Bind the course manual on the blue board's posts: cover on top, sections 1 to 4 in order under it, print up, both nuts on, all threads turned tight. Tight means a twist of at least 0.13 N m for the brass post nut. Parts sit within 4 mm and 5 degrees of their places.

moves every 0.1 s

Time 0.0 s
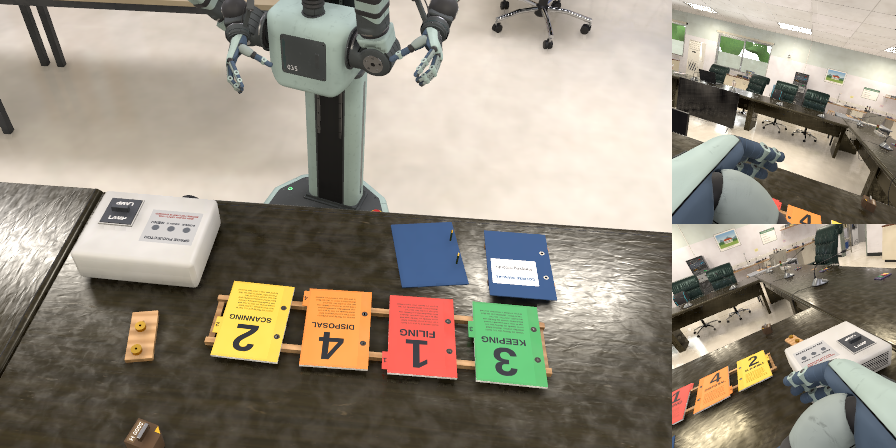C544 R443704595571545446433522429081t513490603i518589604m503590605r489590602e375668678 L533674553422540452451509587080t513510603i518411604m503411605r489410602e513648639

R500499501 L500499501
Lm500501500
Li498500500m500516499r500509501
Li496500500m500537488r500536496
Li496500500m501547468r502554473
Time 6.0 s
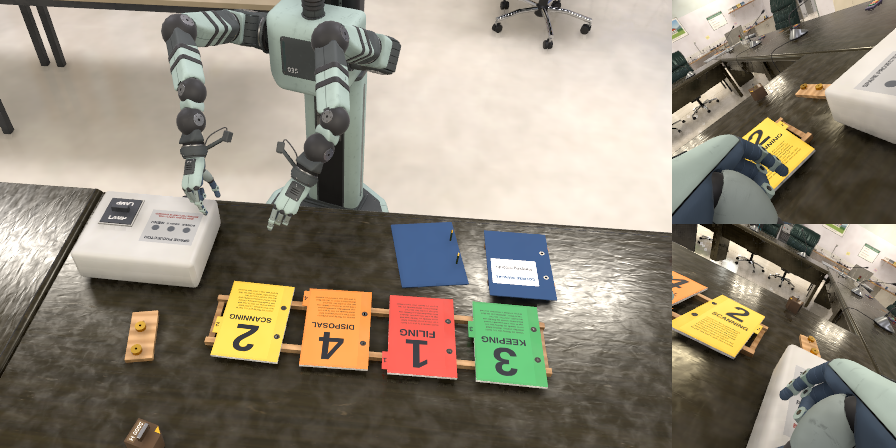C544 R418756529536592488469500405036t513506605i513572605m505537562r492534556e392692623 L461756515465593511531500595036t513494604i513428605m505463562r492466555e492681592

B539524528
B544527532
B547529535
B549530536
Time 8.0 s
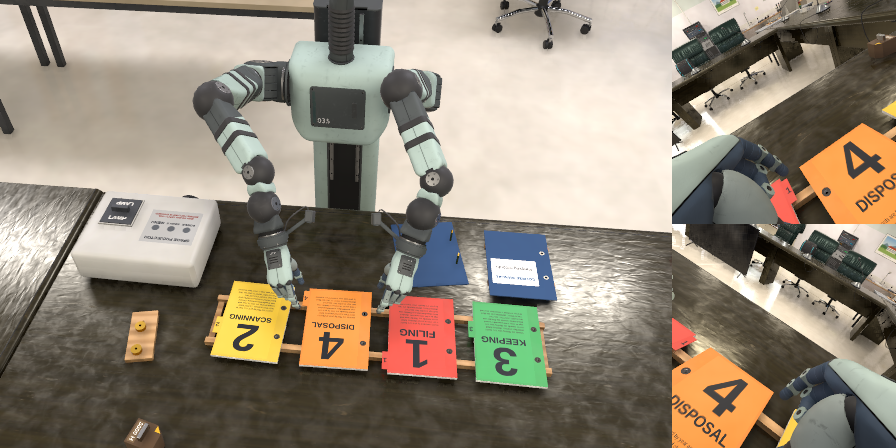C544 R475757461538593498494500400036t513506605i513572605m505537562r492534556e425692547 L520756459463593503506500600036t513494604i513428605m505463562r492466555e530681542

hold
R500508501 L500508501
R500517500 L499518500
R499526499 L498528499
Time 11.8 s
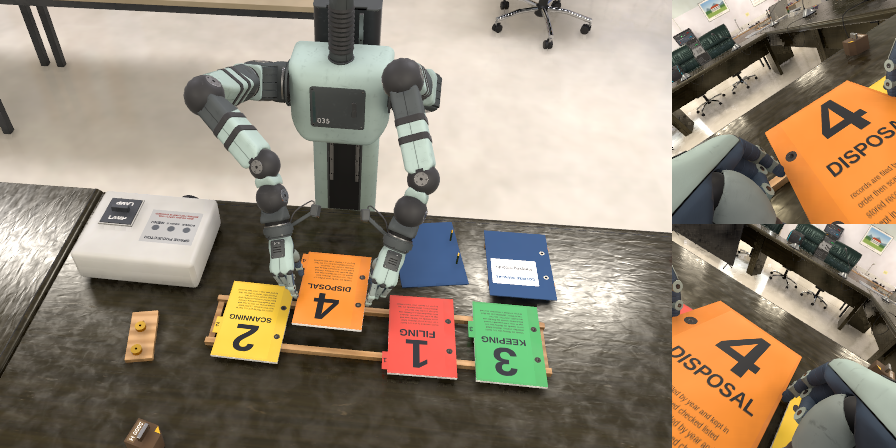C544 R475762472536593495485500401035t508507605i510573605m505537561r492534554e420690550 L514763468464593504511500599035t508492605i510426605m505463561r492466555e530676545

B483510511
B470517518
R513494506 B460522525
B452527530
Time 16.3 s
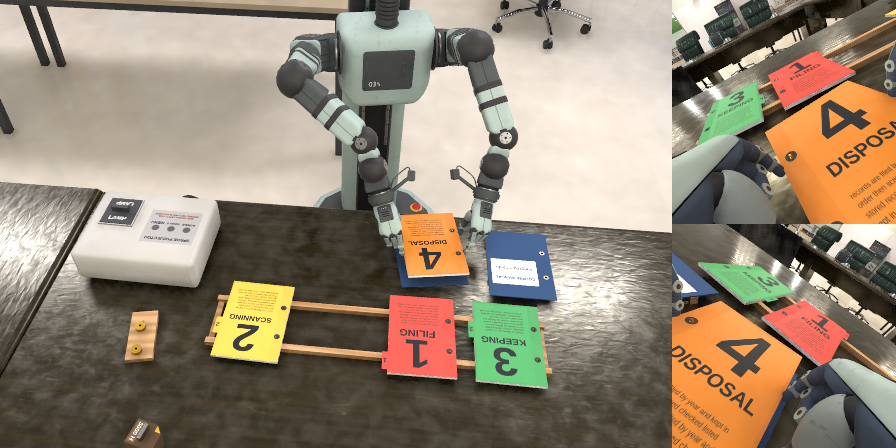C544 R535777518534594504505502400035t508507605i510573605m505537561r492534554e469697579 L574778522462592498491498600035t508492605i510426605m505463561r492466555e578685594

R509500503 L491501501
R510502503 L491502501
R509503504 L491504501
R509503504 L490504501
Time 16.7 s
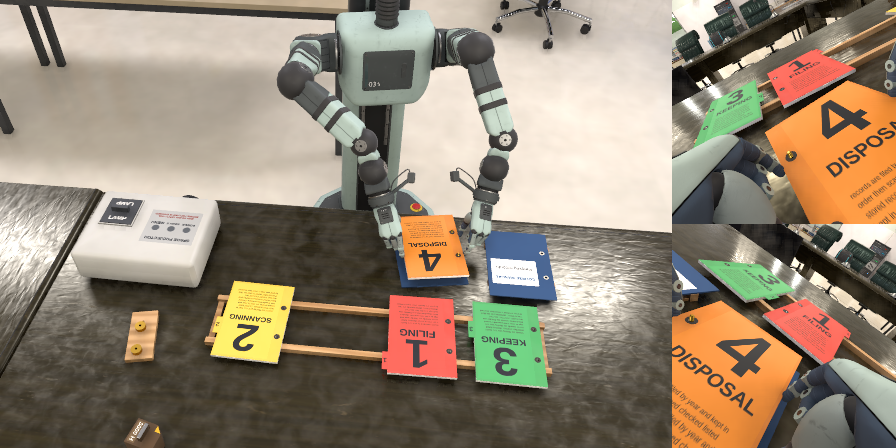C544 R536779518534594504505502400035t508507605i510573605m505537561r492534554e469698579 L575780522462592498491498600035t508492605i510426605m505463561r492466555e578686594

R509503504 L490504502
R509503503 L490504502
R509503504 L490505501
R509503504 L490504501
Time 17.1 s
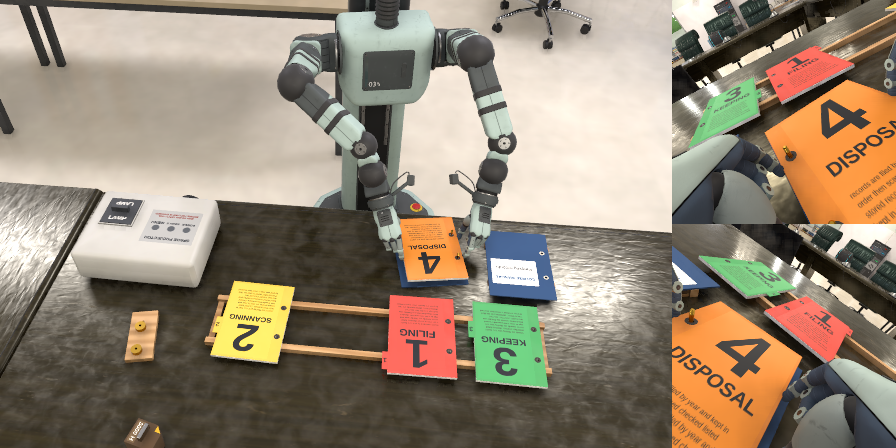C544 R535781518534594504505502400035t508507605i510573605m505537561r492534554e469699579 L574782522462592498491498600035t508492605i510426604m505463561r492466555e578688593

R510503504 L491504501
R510503504 L491504501
R510503504 L490504501
L490502502
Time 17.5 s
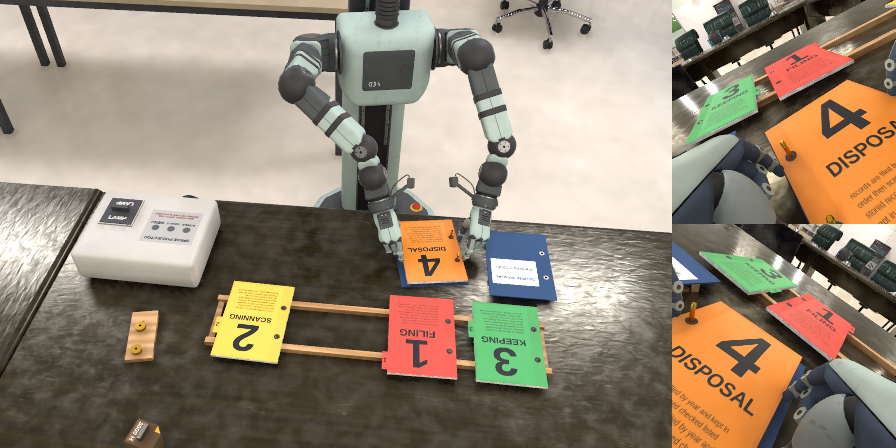C544 R536783518534594504505502400035t508507605i510573605m505537561r492534554e470701578 L575785522462592498491498600035t508492605i510426604m505463561r492466555e579689592

R509499504
hold
hold
R501497503t505501500 L498498501r500500499
R494496502t505500500i503497500 L506496501t505500500
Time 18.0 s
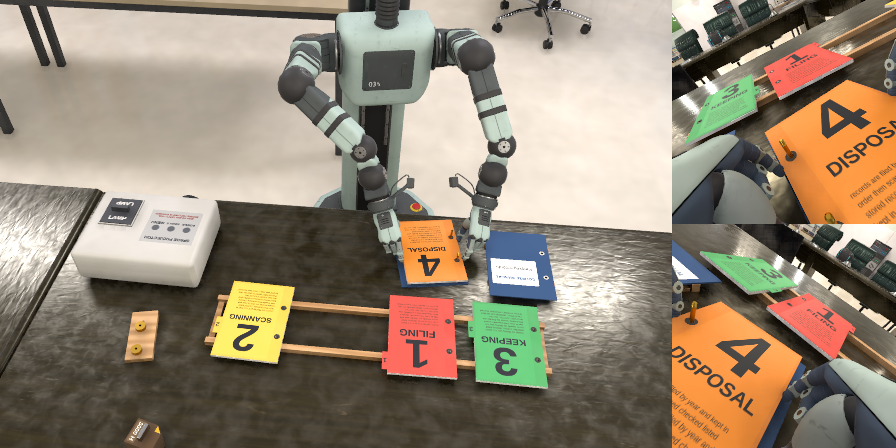C544 R535783518534594504506502400035t509507605i510573605m505537561r492534554e469701578 L575785522461592498491498600034t509492605i510427605m505463561r492466554e579689592

R491492502t504498500i502500500m500500501r500500501 L509491501500502501500t504502500i502500501m500500501r500500501
R491488501t502497500i501504500 L509486502t502504500i501498501
R495483501t500497500 L505481502
R497479501r500500501 L503478501
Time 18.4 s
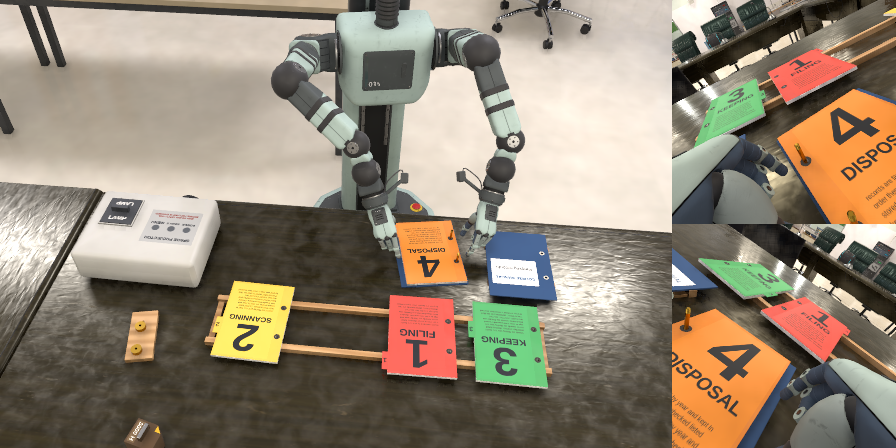C544 R532778518535594505508502400038t513505605i513574605m505537562r492534555e466698580 L578779522460592499493498600037t513495605i512426606m505463562r492466555e582686594

R498474500 L502472500
R497471498t500501500i500499500e497490504 L502469499t500499500i500499500
R499470489500500499500t500505500i500495500 L501468491500501503500t500496500i500503500
R500473478499501499500t500508500i500492500 L500472480499502506500i500503500
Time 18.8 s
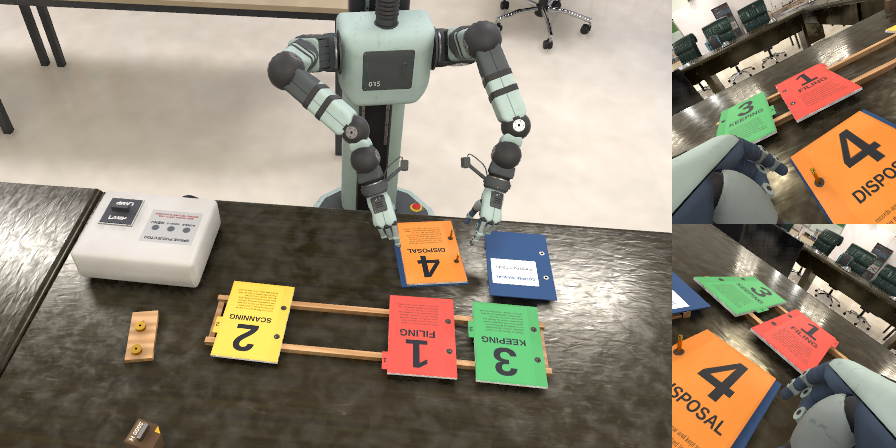C544 R531767516536593504508502400037t513506605i513573605m505537562r492534555e464693582 L578767520459591499494498600037t513494605i512426606m505463562r492466555e583680597

R502483468499501498500t500510500i500490500 L499483471499503508500
R504492464499501498500t500509500i500489500 L497494467499503509500t500497500i500503500
R503498469499501498500t500509500i500489500 L497499472499502508500
R502498479t500509500i500495500 L498500481499501506500
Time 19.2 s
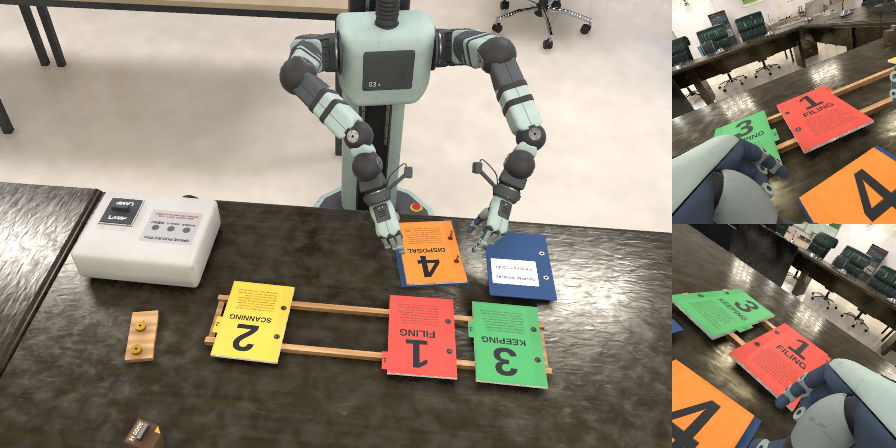C544 R533762502538592503506501400019t513517605i513560606m505537562r492534555e472696580 L578763507448586500498499600031t513491605i512430606m505463562r492466555e592690593

R500498491499500499500t500503500i500495500 L499498492t501486498i501514498m500500498r500500499
Rt500504500i500496500 L499498500499500501500t500499500i500501500m500500501r500500501
Rt500504499i500495499 Lt500503500m500500501
Rt501514496i502486496m500500498r500500498 Lr500500501
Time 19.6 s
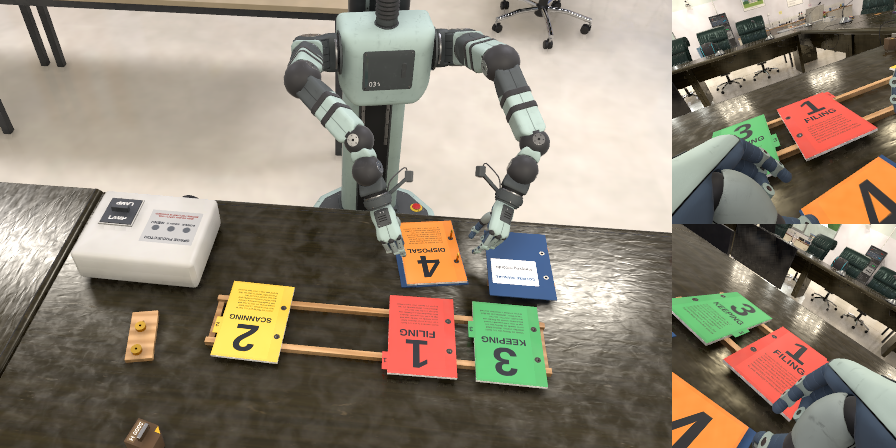C544 R533762499539592502506500400011t513523605i513555605m505537562r492534555e473697579 L577763505446584499498500600025t513487604i513434606m505463562r492466556e594693592

Rt500502500i500499500m501500500r499500500
Rt500505499i500495499r500500499
Rt500495502i499506502m500500501r500500501
hold
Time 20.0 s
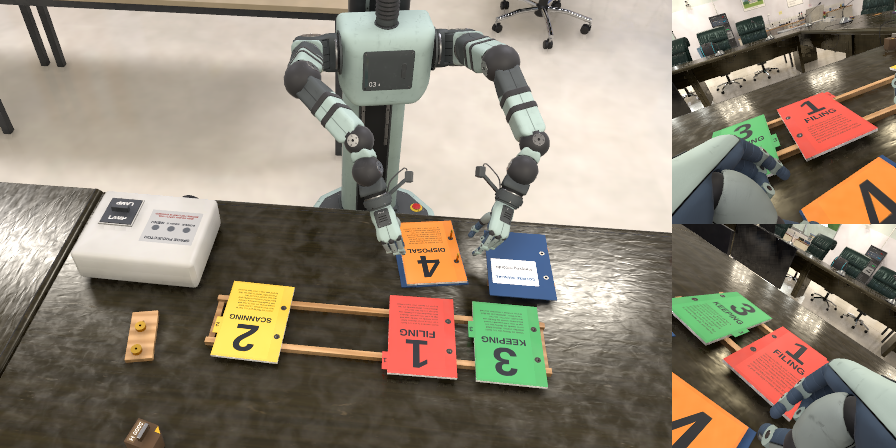C544 R533762499539592502506500400002t513528604i513549604m506537562r491534555e473697579 L577763505446584499498500600030t513490605i512432606m505463562r492466556e594693592

Rt500496501
hold
hold
B502502499
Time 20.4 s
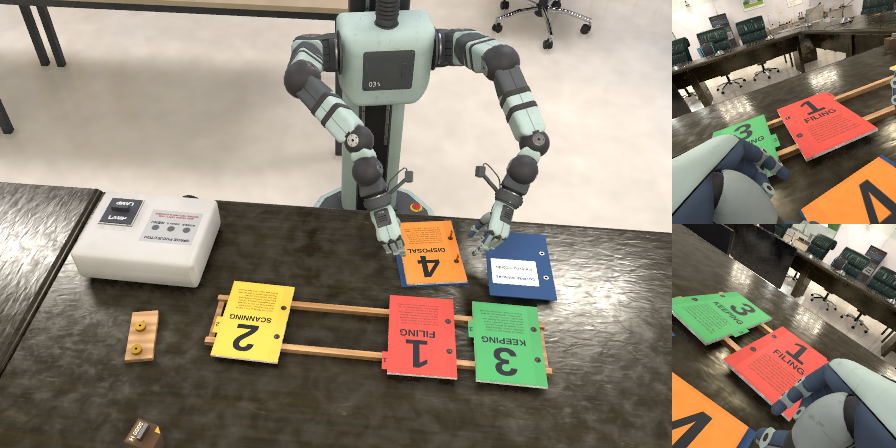C544 R533762499539592502506500400008t513525605i513553606m505537562r491534555e473697579 L577763505446584499498500600030t513490605i512432606m505463562r492466556e594693592

B507507498
B515515495
B524523492
B532531489
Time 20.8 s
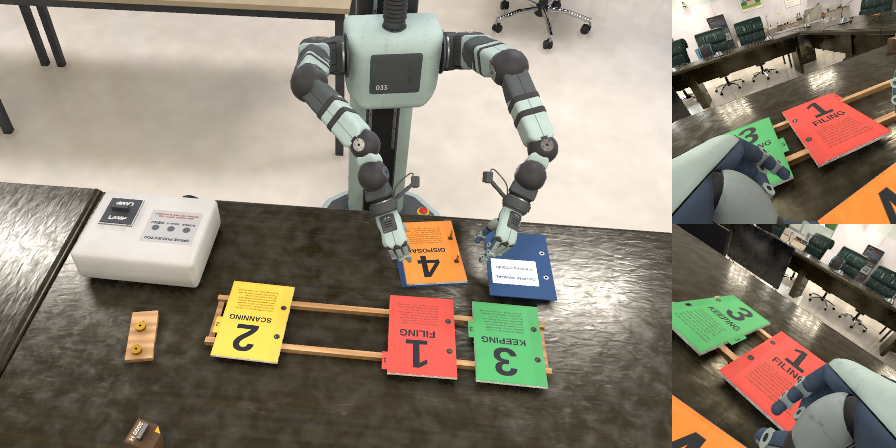C544 R538762493539592502504500400008t513524605i513553606m505537562r491534555e479698575 L582763498446584500500500600030t513490605i512432606m505463562r492466556e599693585

B538537487
R501499501 B542541486
B545544485
L499498502 B548546484
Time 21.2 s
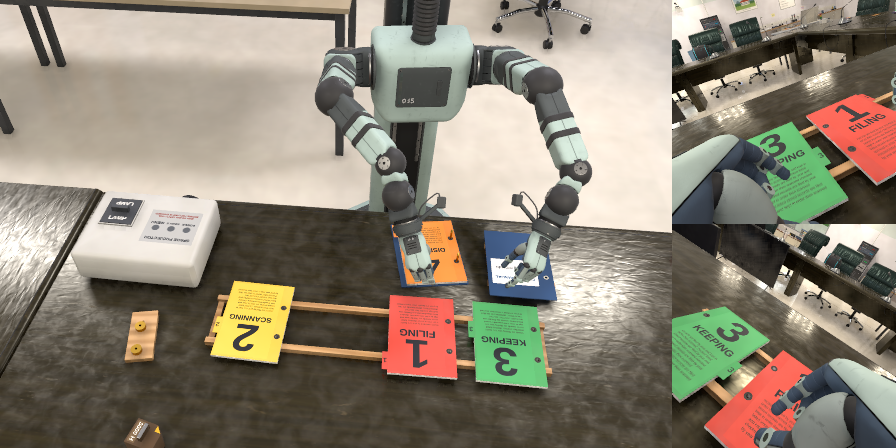C544 R550762475539592500500500400008t513524605i513553606m505537562r491534555e493697561 L594763478446584502504500600030t513490605i512432606m505463562r492466556e614693567

B548547483
B548546484
B545543485
B541539486
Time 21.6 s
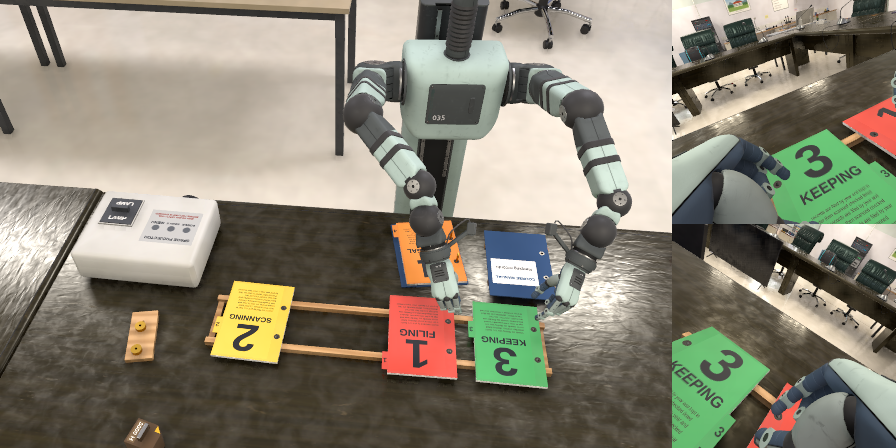C544 R562762456539592498495500400008t513524605i513553606m505537562r491534555e509697544 L606763457446584505509500600030t513490605i512432606m505463562r492466556e630693544

B535535488
B529529490
B522521492
B514513495
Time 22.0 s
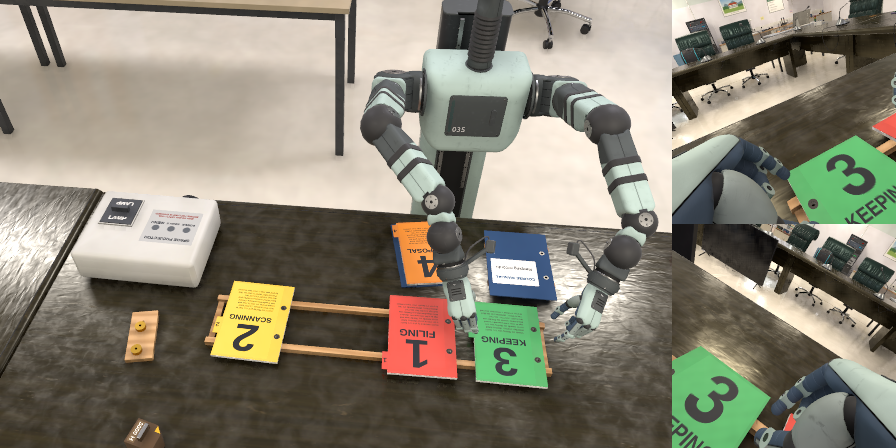C544 R568762445539592497493500400008t513524605i513553606m505537562r491534555e518697533 L612763444446584507512500599030t513490605i512432606m505463562r492466556e640693529

B506506498
hold
hold
hold
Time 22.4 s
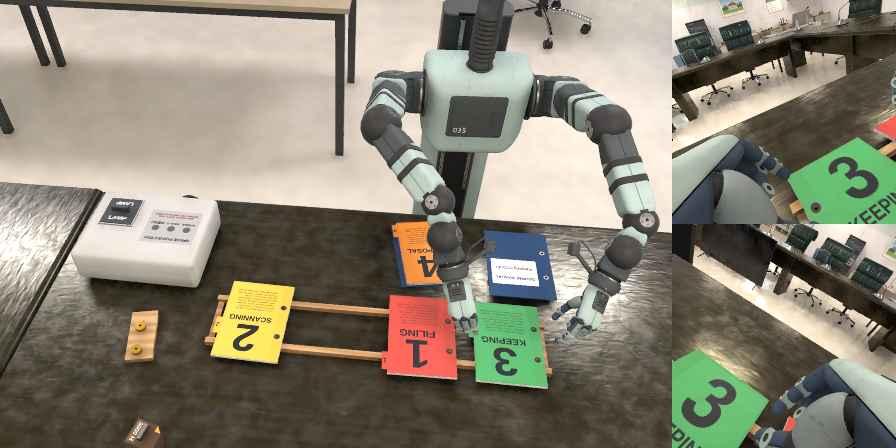C544 R568761445539592497492500400008t513524605i513553606m505537562r491534555e519697532 L612762444447584506512500599030t513490605i512432606m505463562r492466556e641693527

hold
hold
hold
hold
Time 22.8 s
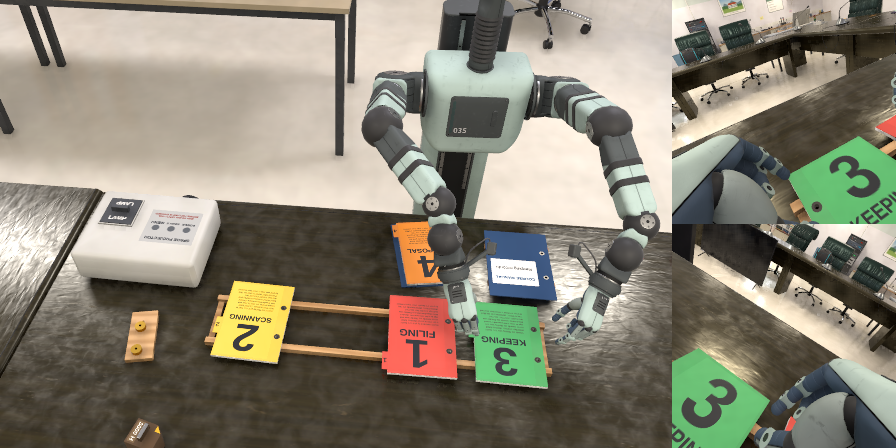C544 R568762444539592497492500400008t513524605i513553606m505537562r491534555e520697532 L612763444446584507512500599030t513490605i512432606m505463562r492466556e641693527

R499508502 L500508503
R500519502500501501500 L500519503
R500529502 L500529503500499499500
R501532502500502501500 L500532503
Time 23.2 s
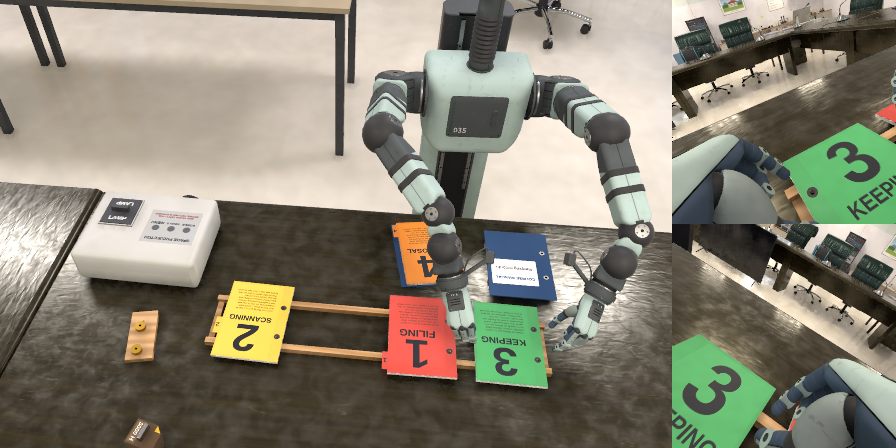C544 R568771444538593497491500400008t513524605i513553606m505537562r491534555e520701530 L612772444447585506511500599030t513490605i512432606m505463562r492466556e641697526

R501530503 L500530503
R502525503 L499525503499499500500
R502520502 L498519502
R502514501 L497514502
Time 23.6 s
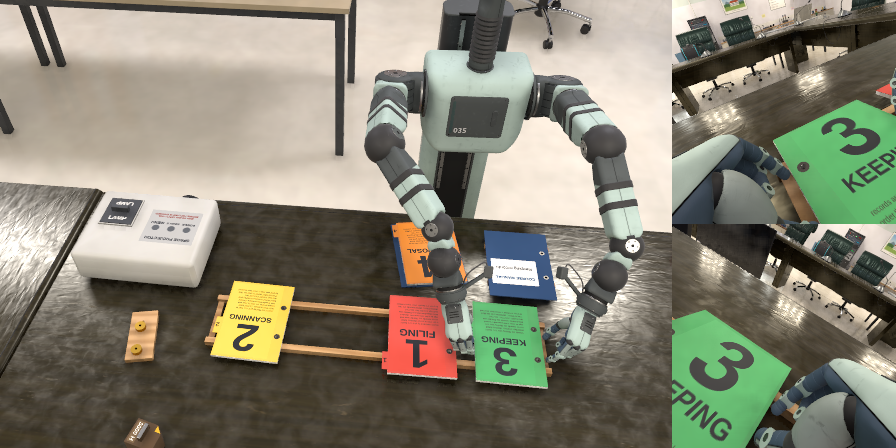C544 R569782445537593497490500401008t513524605i513553606m505537562r491534555e521707529 L612782445447585505510500599030t513490605i512432606m505463562r492466556e640703524

R501507501 L499507502
hold
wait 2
L499499501
hold
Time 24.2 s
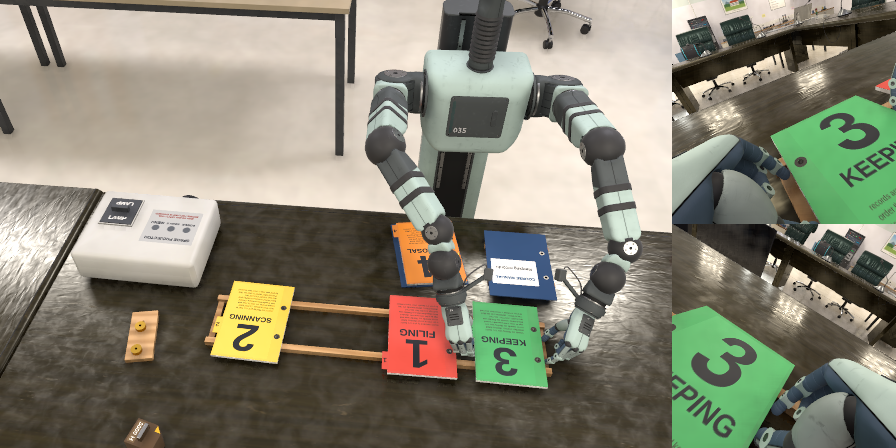C544 R569783445537593496490500401008t513524605i513553606m505537562r491534555e522708528 L612784445447585505510500599030t513490605i512432606m505463562r492466556e640705524

R502499501 L497499501
R506499501 L494499502
R509500500 L491500502
R511500500i500501500 L489500502
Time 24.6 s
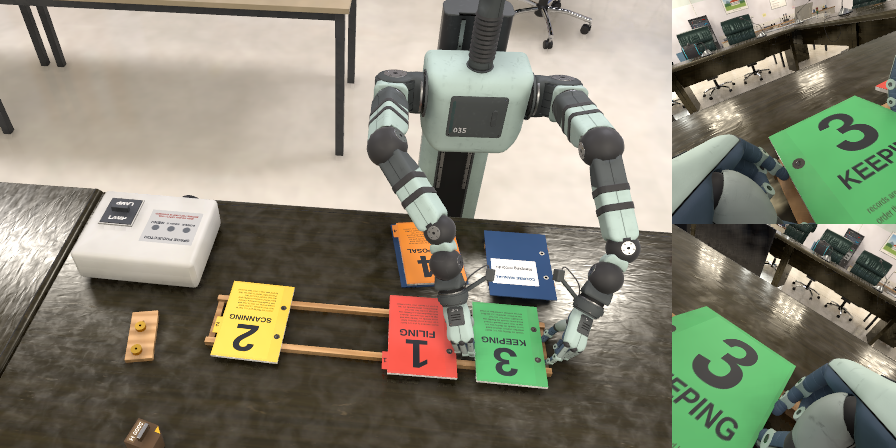C544 R570783444537593496489500401008t511525605i513554606m505537562r491534555e523709528 L611784445448585505509500600030t511490604i511432606m505463562r492466556e639704524

R512500501499500499500t501501500i500499500 L488500503t502497500i502502500
Rt502502500i501498500 L488499503501502501500t502498500i502502500
R511498503r500500499 L488498503t502498500i502503500m500500499r500500499
R511489503i501497499m500500499 L488490503
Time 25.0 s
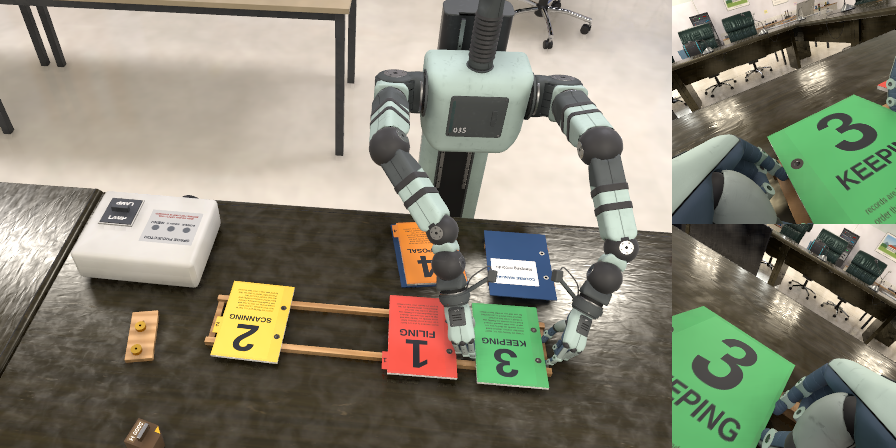C544 R570783444536593495487499401007t510526604i512555606m505537562r491534555e524709528 L611784444448585505508499600030t510490604i511432605m505463562r492466556e639704524

R510478503i501496499 L488478504r500500498
R509465504500497498500t503501500 L487465507499502501500m500500499
R507458507500496498500 L485457511499501501500
R500460514500493499500 L479460521500498502500
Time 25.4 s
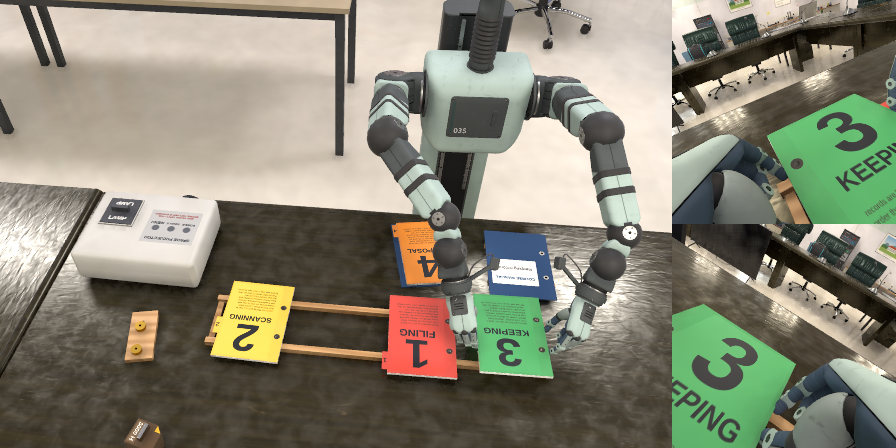C544 R569771445536593495488500401007t510526604i512555606m505537561r491534555e522701530 L610772445448586503507500600030t509490604i511431605m505463561r492466554e637694527

R495468519500490499500 L473468529500496502500
R494480519500490498500 L472481530500496501500
R497490516500491498500e482497506 L475491525500497501500
R503497510 L482498515
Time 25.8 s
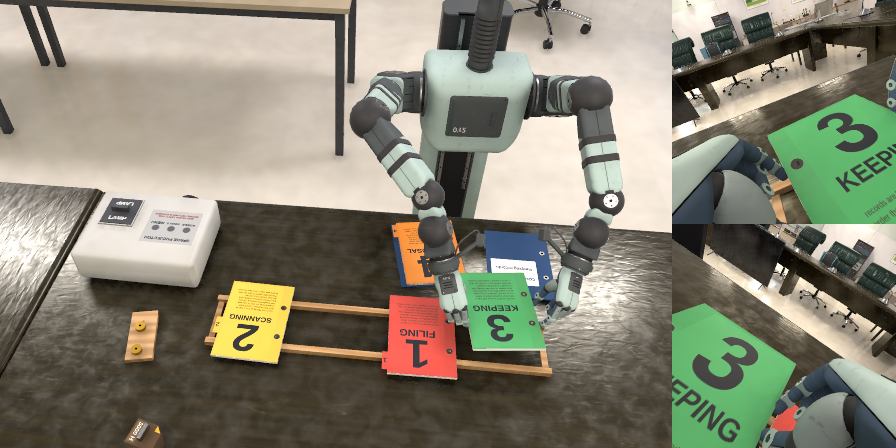C544 R563762451536593499498499400007t510526604i512555606m505537561r491534555e512694534 L603763455448586498497500600030t509490604i511431605m505463561r492466554e628679535

hold
R512498503
hold
hold
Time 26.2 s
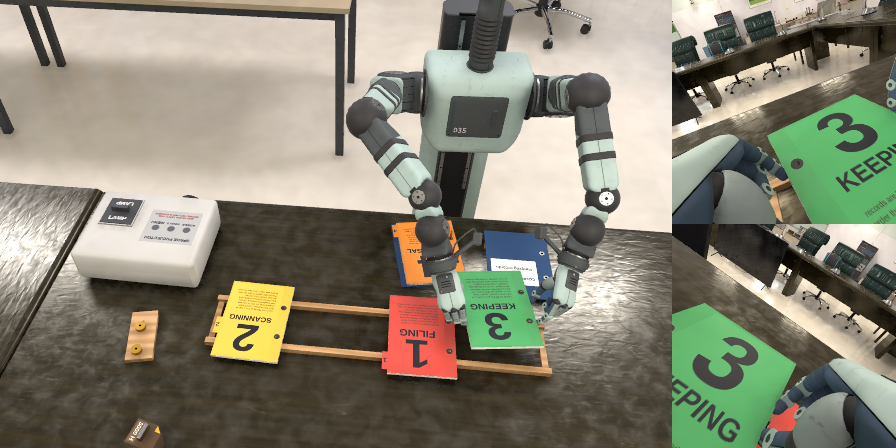C544 R563763451536593499499500400007t510526604i512555606m505537561r491534555e511694535 L603763456448586498496500600030t509490604i511431605m505463561r492466554e628678536

L489498504500502501500 B495497501
B485491502
B474483503
B465477504
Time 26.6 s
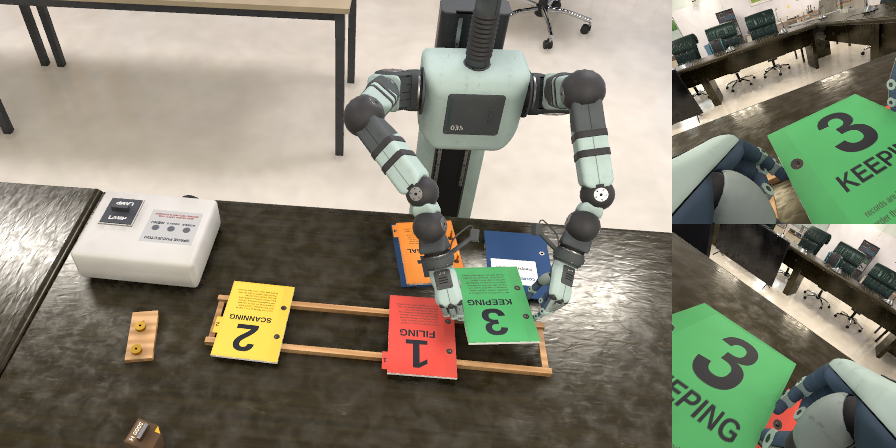C544 R561763456536593500500500400007t510526604i512555606m505537561r491534555e508694540 L601764462448586498495500600030t509490604i511431605m505463561r492466554e624678542

B457472506
L488498503500503502500 B451469507
B447466507
B445465507
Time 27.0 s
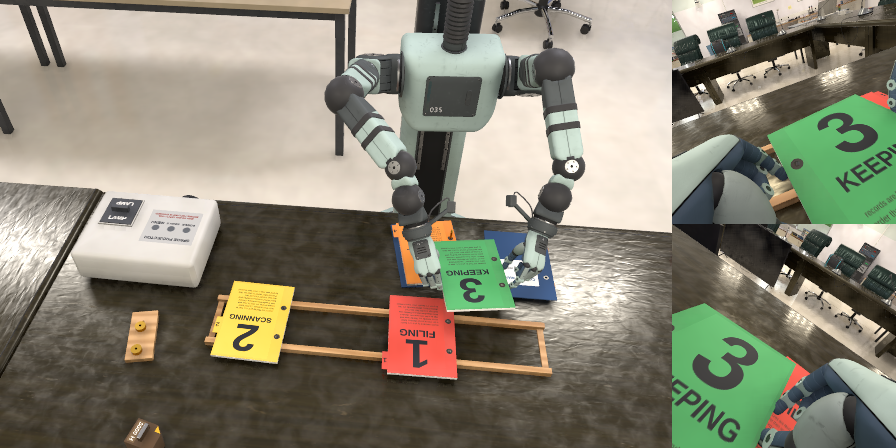C544 R551762477536593500501500400007t510526604i512555606m505537561r491534555e497694559 L591763483448586497494500600030t509490604i511431605m505463561r492466554e614678564

B445464508
B447466508
B452469507
B458473505
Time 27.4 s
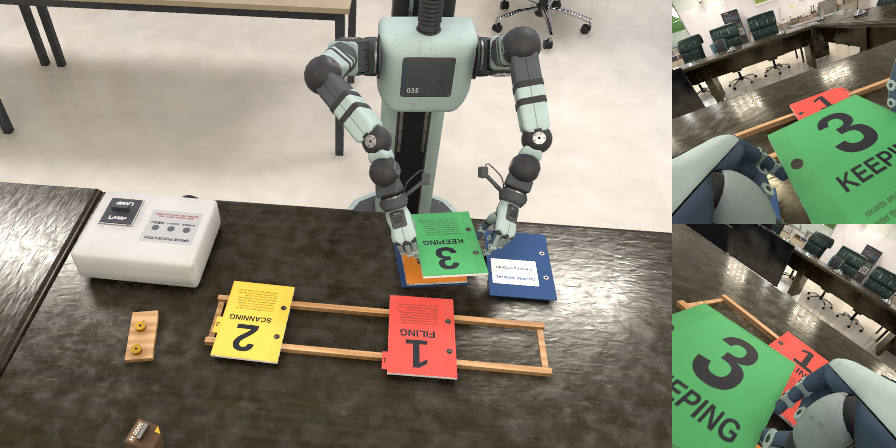C544 R540762500536593501504499400007t510526604i512555606m505537561r491534555e485694580 L580763507449586495491500600030t509490604i511431605m505463561r492466554e601678587

B466478504
B475484503
B486491502
hold
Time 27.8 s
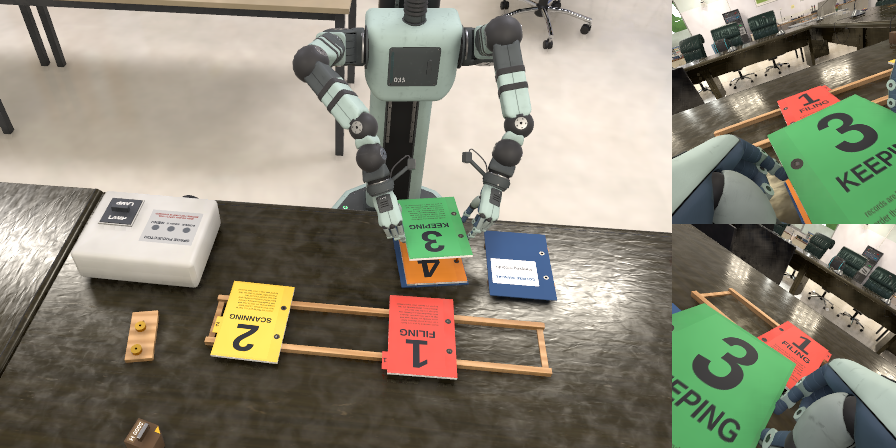C544 R534762511537593501505499400007t510526604i512555606m505537561r491534555e479694591 L574763518449586495490500600030t509490604i511431605m505463561r492466554e595679599

hold
hold
hold
hold
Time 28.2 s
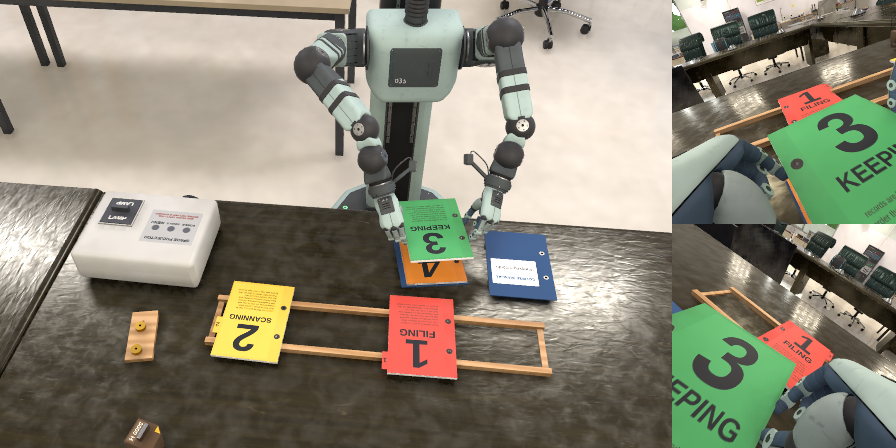C544 R535763510536593502505500400007t510526604i512555606m505537561r491534555e479694591 L575763517448585495490500600030t509490604i511431605m505463561r492466554e595678599

hold
hold
hold
R511507504501497499500 L490509502501503502500
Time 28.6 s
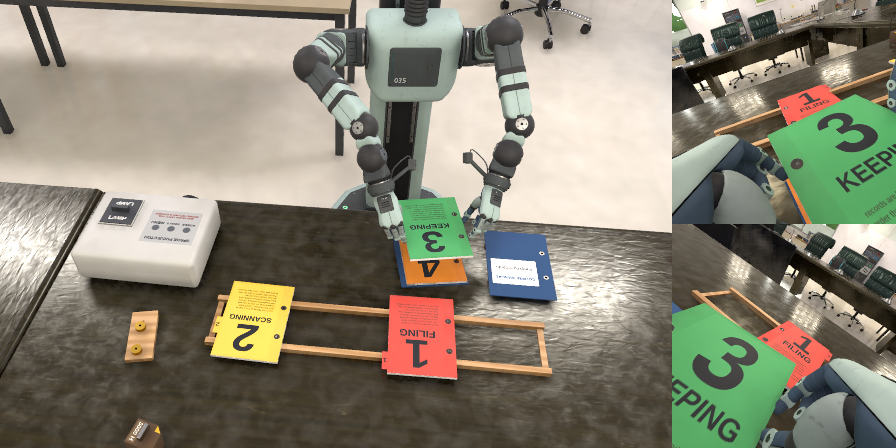C544 R535762511536593501505500400007t510526604i512555606m505537561r491534555e479694591 L575763518448586495490500600030t509490604i511431605m505463561r492466554e595678599

R512515505 L490517503
R512521505502498499500 L490522503501503502500
R512521505502498500500 L490522503502503503500
R512518505 L490519503
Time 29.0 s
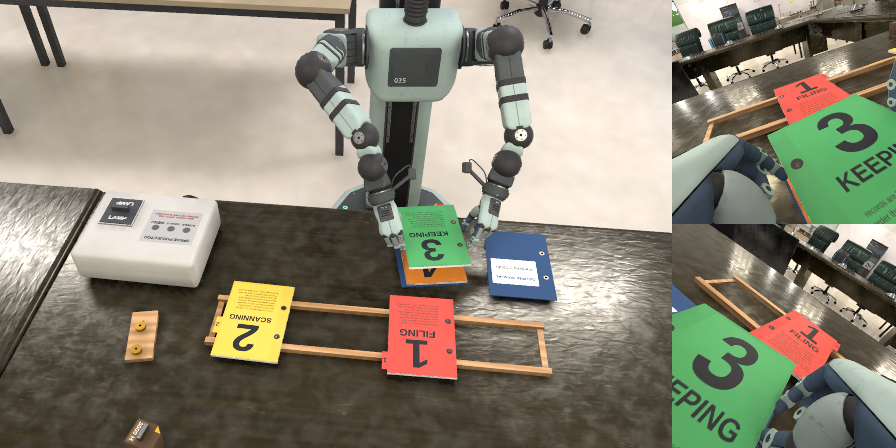C544 R535771511535594504504502400007t510526604i512555606m505537561r491534555e480698589 L575772518448585498491497600030t509490604i511431605m505463561r492466554e596683595

R512513505501498499500 L490514503
R512506505 L489507503500503502500
hold
hold
hold
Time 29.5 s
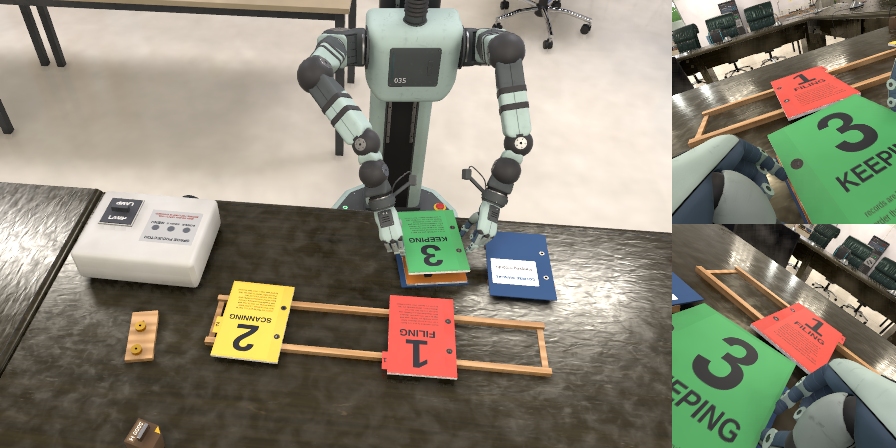C544 R535775512534594504504503400007t510526604i512555606m505537561r491534555e481700589 L575776519447585498491496600030t509490604i511431605m505463561r492466554e597686594

R511499504 L489499502
R511500504 L489500502
R511501504 L489501503500503501500
R511501504 L489501503
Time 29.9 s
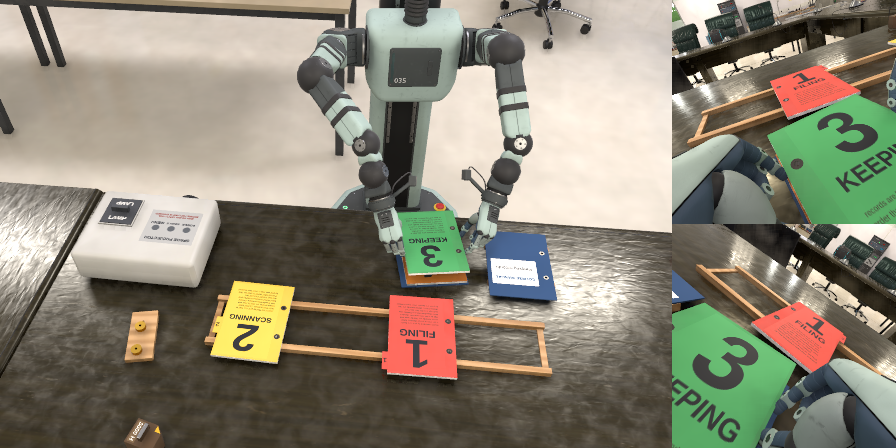C544 R535776512534594504504503400007t510526604i512555606m505537561r491534555e481700588 L575777519448585498491496600029t509489604i511431605m505463561r492466554e597687594

R511502504 L489502502
R511502504 L489503502500503502500
R512502504 L489503502
R511500503
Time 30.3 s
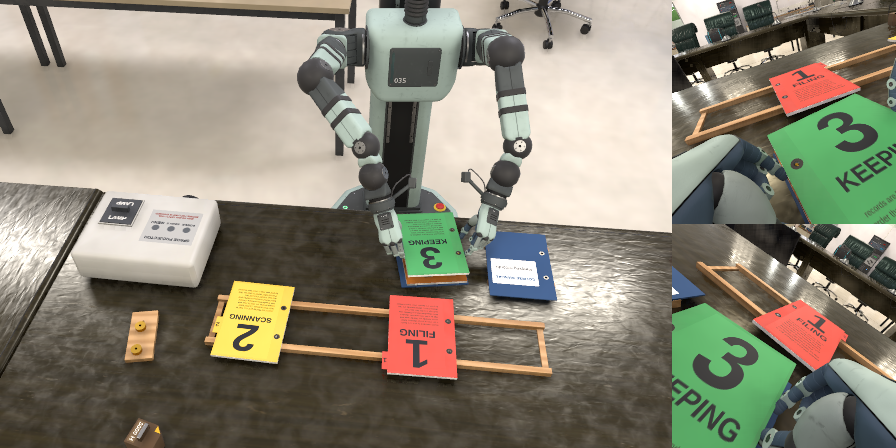C544 R535777512534594504504503400007t510526604i512555606m505537561r491534555e481701588 L575778519448585499491496600029t509489604i511431605m505463561r492466554e597688593

R512499503 L489499502
R512499504 L489499502
L490500503
R512499505 L489500503
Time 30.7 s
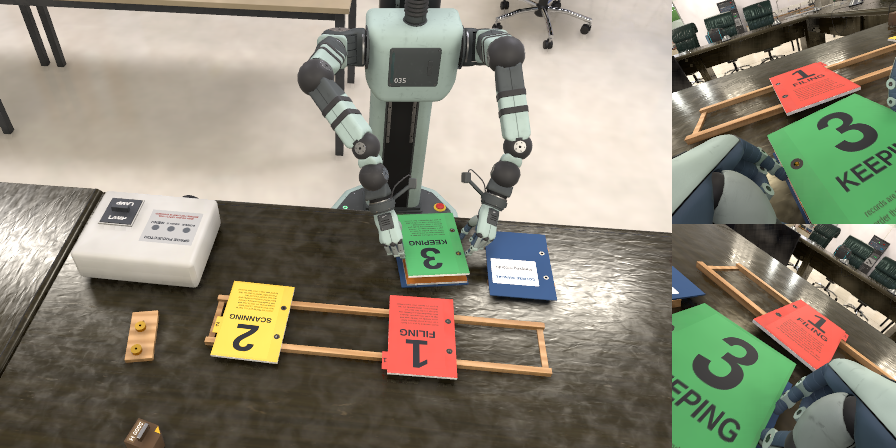C544 R535778512534594504504503400007t510526604i512555606m505537561r491534555e481701588 L575779519448585499491496600029t509489604i511431605m505463561r492466554e597688593

R511500505
L487499503
R510499504 L487500503
R511499504 L488500502
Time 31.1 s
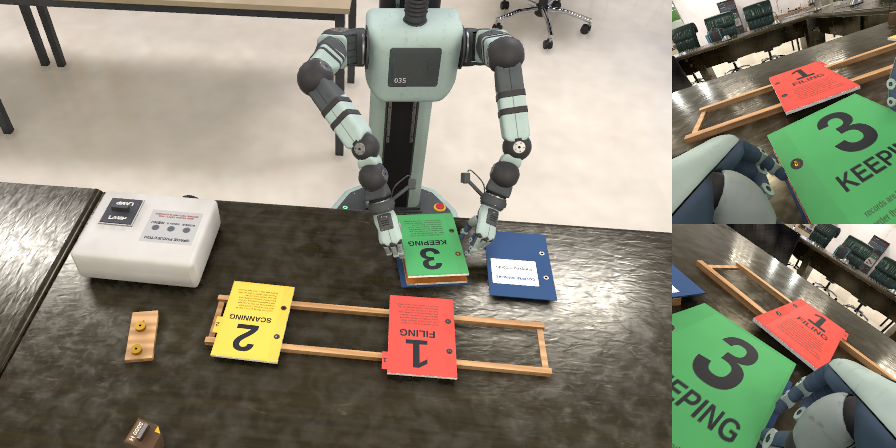C544 R535778512534594504504503400007t510526604i512555606m505537561r491534555e481702588 L575779519448585499491496600029t509489604i511431605m505463561r492466554e597688593

R512501504 L489501502
R512502504 L489502502
R512503504 L489503502
R511503504 L488502502
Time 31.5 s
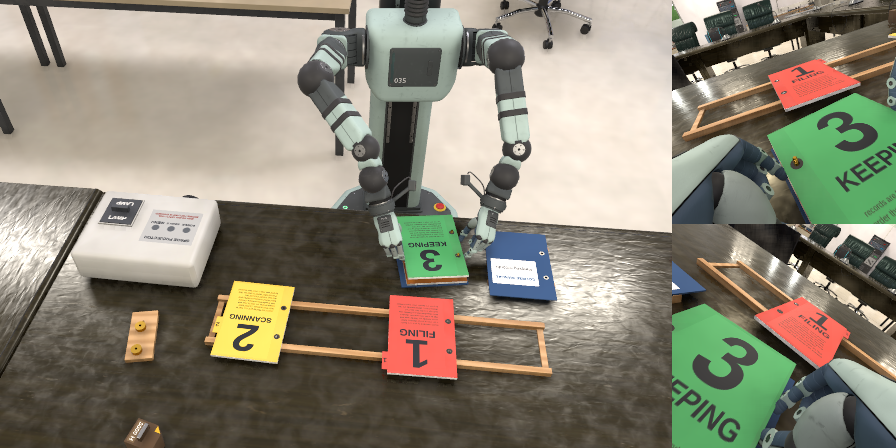C544 R535780512534594504504503400007t510526604i512555606m505537561r491534555e481702588 L575781519448585499491496600029t509489604i511431605m505463561r492466554e597689592

R511503504 L488502502
R512502504 L488502502
R512503504 L489503502
R512503504 L489503502
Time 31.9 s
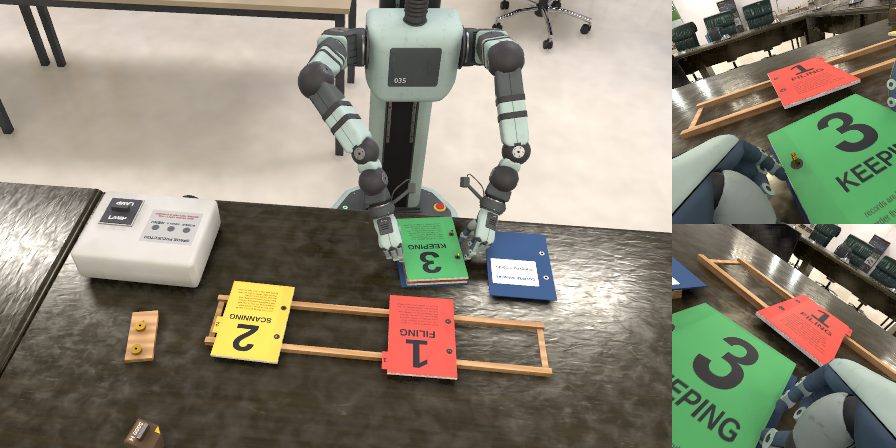C544 R535782512534594504504503400007t510526604i512555606m505537561r491534555e481704587 L575783519448585499491496600029t508489604i511431605m505463561r492466554e597691592

R512502504 L488502502
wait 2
L488498503
hold
R507498503 L493498503i502503500
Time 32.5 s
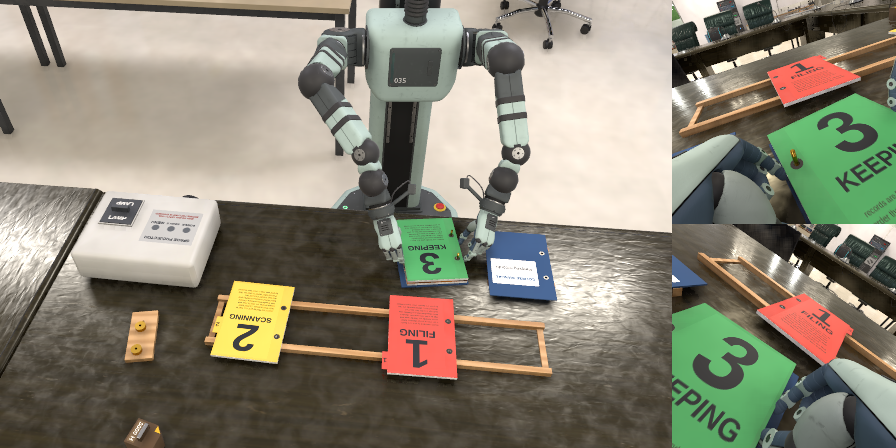C544 R535782512534594504504503400007t510526604i512555606m505537561r491534555e482704587 L575783519448585499491496600029t508489604i511431605m505463561r492466554e597691592

R498497503t503499500i501498499 L502497503t504500500i502501500m500500501r500500501
R492494502500498498500t502497500i500500499m500499501r500500501 L507493502t504502500i502499500
R491488501i500502500 L509488502i501498500
R492482501m500500501 L508481502m500500501r500500501
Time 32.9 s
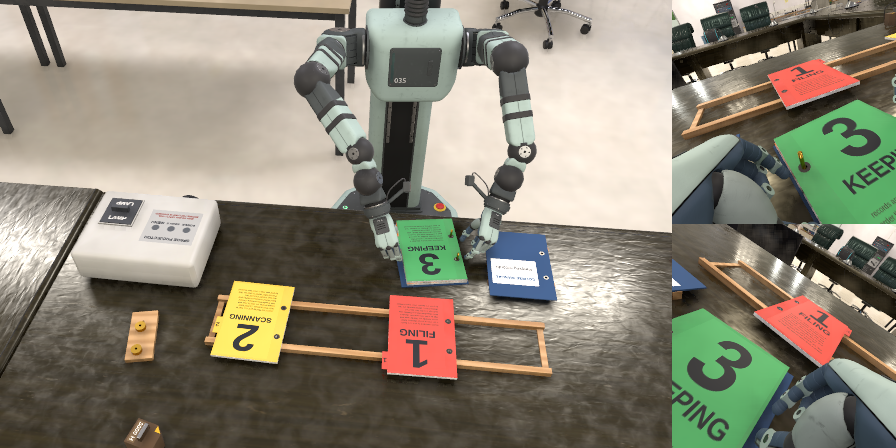C544 R533780512536593505506503400009t512524604i513554605m505536562r491534555e479703588 L577781519446584500493496600031t512491604i512431605m505463562r492466555e599690592

R496477501 L504476501
R496472501t501502500i500498500 L501470500t500503500i500498500
R494466499500499501500t501507499i501494499m500500499r500500499 L498465498i500497500
R488469498499499503500t500502500i500498500m500499500r501500500 L489468492499500500500i500498500
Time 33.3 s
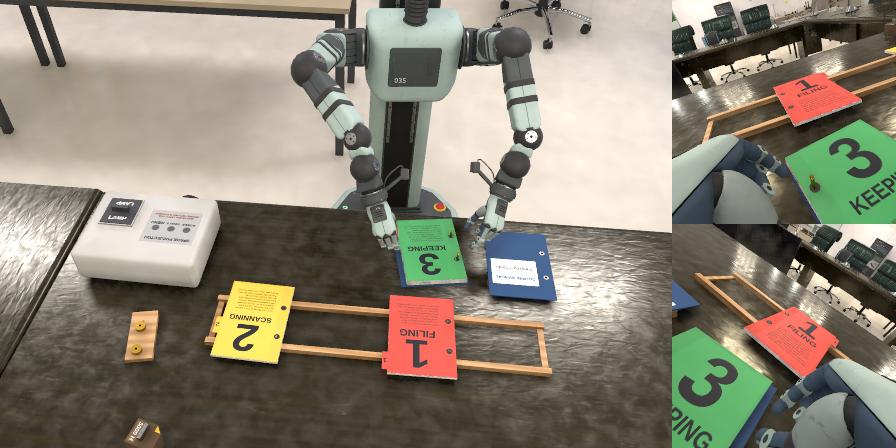C544 R531768512536593505507503400007t513526604i513553605m505537562r491534555e477696591 L578769519446584500494496600034t512493604i512428605m505463562r492466555e600682596

R482478495498498506500t500499500i500501500m500499500r500500501 L477477483498500501500
R480488494498497507500m500500501r500500501 L471489479498501501500
R484495494498497506500 L476496482498501500500
R490498497 L485499490498500500500
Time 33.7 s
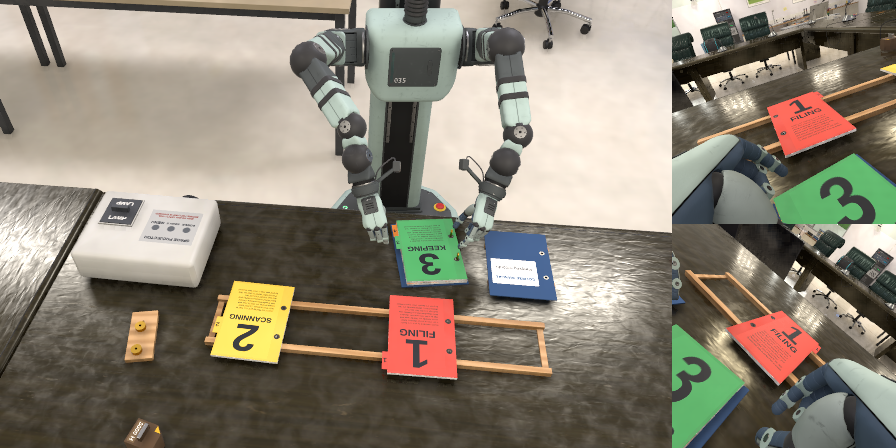C544 R523762509528596503510501400007t513525604i513554605m505536563r492534556e477692592 L568763510446584498495499600035t512494604i512428605m505463562r492466555e596684595

R496498501499499502500e499505498 L494499497
R499498502e500505498
R501499501500500500500
hold
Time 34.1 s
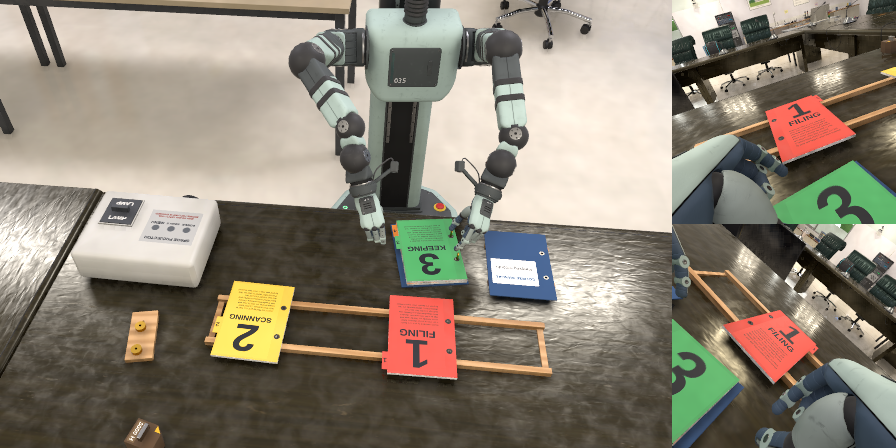C544 R522762508526597503511500401008t513525604i513554605m505537563r492534556e476693592 L567763509446584497494500600036t512494604i512428605m505463562r492466555e595685595

R500500501
hold
hold
hold
L501498501
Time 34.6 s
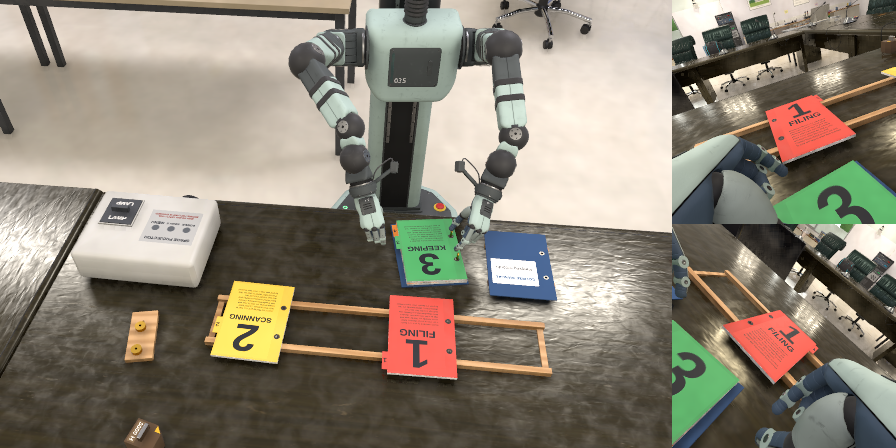C544 R522762508526596503511500401008t513525604i513554605m505537563r492534556e476693592 L567763509446584497494500600036t512494604i512428605m505463562r492466555e595685595

hold
hold
hold
B502498499
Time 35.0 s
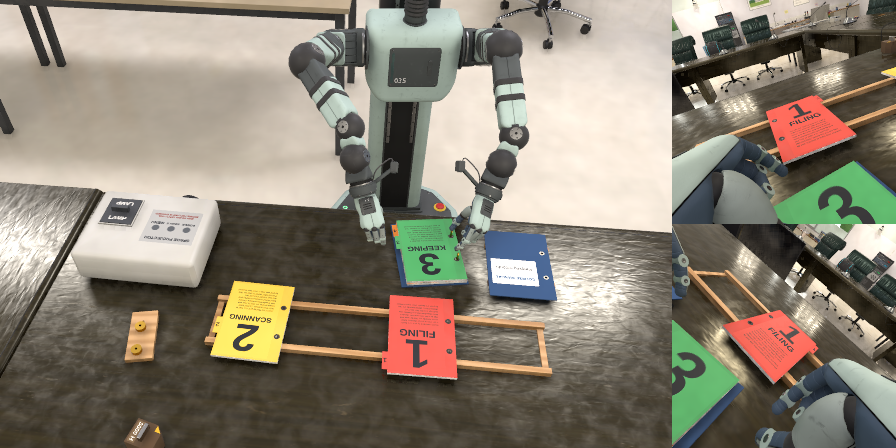C544 R522762508526596503511500401008t513525604i513554605m505537563r492534556e476693592 L567763509446584497494500600036t512494604i512428605m505463562r492466555e595685595

B507492496
B515483491
B523474486
R496502499 B530466482
